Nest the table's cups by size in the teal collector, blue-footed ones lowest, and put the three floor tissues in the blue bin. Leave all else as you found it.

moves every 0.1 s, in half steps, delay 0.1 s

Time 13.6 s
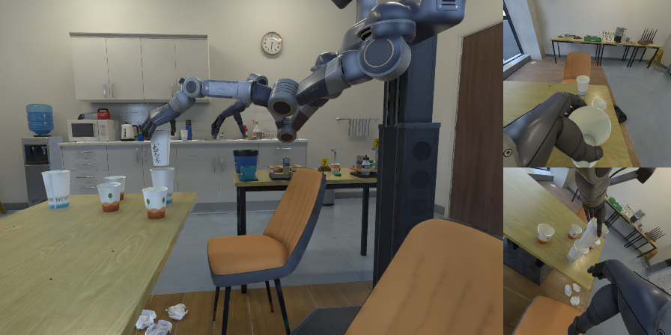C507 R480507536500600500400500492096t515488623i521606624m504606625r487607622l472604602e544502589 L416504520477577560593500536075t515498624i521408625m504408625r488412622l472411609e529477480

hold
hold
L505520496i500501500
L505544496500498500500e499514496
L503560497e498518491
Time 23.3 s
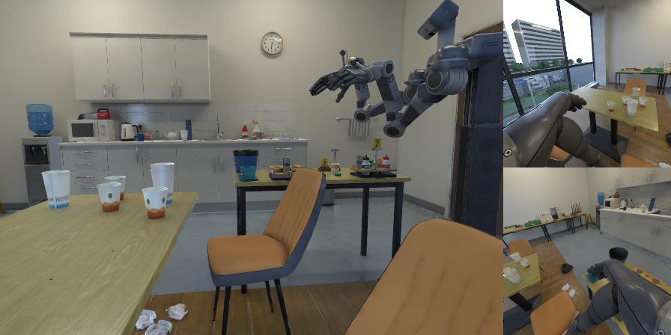C507 R608450650450573454430497571096t515488623i521606624m504606625r487607622l472604602e682478686 L592467543433573510553538576096t515512623i521394624m504394625r488393622l472396602e681498592

B443453472
B443453472
B444453472
B445454473
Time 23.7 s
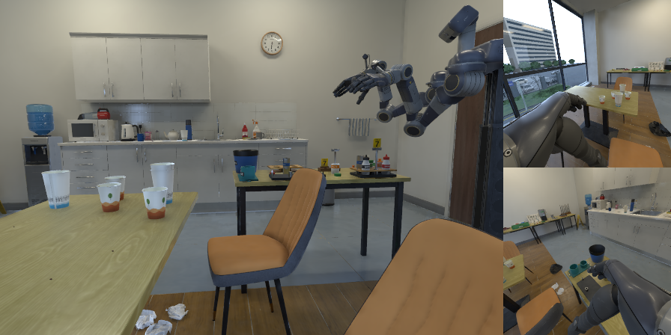C507 R641450669447573458435497576096t515488623i521606624m504606625r487607622l472604602e723478701 L617467563434573515559538571096t515512623i521394624m504394625r488393622l472396602e713498607

B446455474
B447456474
B448457475
B450459475
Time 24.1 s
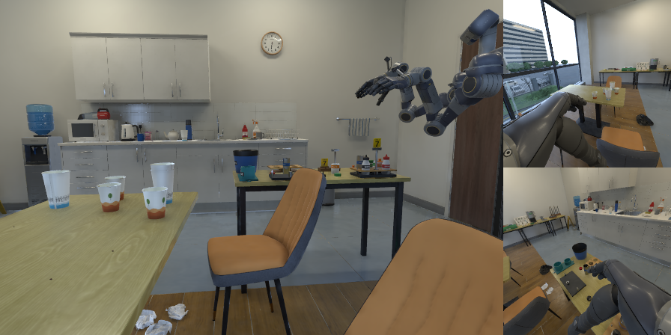C507 R678450686443573462442497581096t515488623i521606624m504606625r487607622l472604602e762478711 L646467583435573521564538566096t515512623i521394624m504394625r488393622l472396602e745498618

B452460476
B453461477
B455462479
B458464479
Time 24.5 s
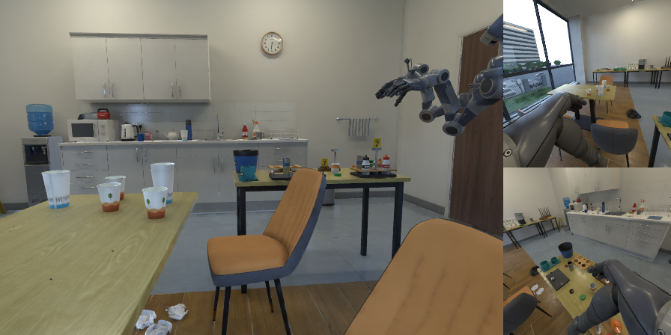C507 R712450699441573466448497585096t515488623i521606624m504606625r487607622l472604602e797478718 L673467598437573525569538562096t515512623i521394624m504394625r488393622l472396602e773498626

B460466480
B462468481
B464470483
B467472484
